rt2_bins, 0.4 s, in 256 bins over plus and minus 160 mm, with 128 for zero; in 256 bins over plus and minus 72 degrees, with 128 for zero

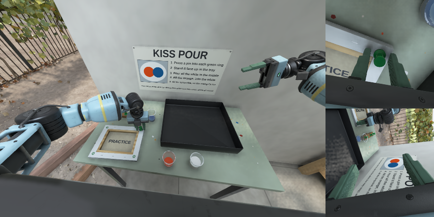R 584 -293 347, -3 94 -34, -2 34 94, 80. L 506 183 34, -1 0 -100, 18 -98 0, 32. Base. Head 6 44. Camera 129 9 579, 72 7 -69, 10 -99 0

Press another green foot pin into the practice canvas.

0 128 128 128 128 128 128 70 141 132 162 128 128 128 166 128 128 128 128 128
